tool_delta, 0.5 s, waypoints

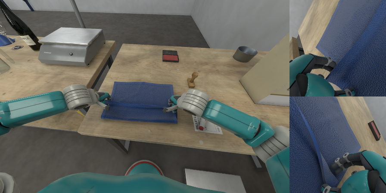R 120 373 219, 0 100 -6, -8 6 99, 24, tips 10 14 82, 15 48 83, 4 47 83, -6 27 44, -14 26 39. L -167 373 237, -2 100 -5, -21 -5 -98, 24, tips 10 -14 82, 15 -47 82, 4 -48 83, -7 -27 43, -14 -26 39. Camera 393, 0 80 60, 100 0 0

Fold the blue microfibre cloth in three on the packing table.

R478635463493500516501t500500500i500500500m500500500r500500500l500500499 L477364465505502484500t500500500i500500500m500500500r500500500l501500500
